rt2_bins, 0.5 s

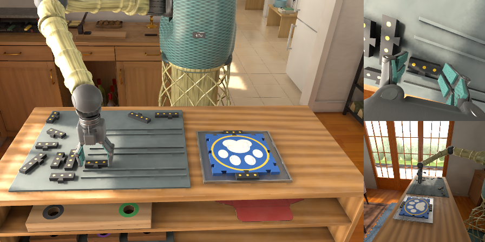R 848 -340 34, 0 0 -100, -11 99 0, 82. Base. Camera 1680 -42 725, -85 -2 -53, -3 100 2

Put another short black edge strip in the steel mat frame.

0 128 128 125 128 128 130 110 128 128 128
